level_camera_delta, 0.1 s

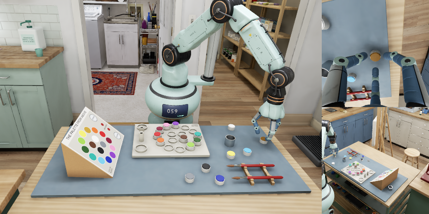R 459 535 825, 0 100 0, 80 0 -60, 44, tips 0 -30 147, 26 15 147, -26 15 147. Base. Camera 591, 1 45 89, 100 -3 0

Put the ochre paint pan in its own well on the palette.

R500512500t500499500i501500500m499500500 B500500500
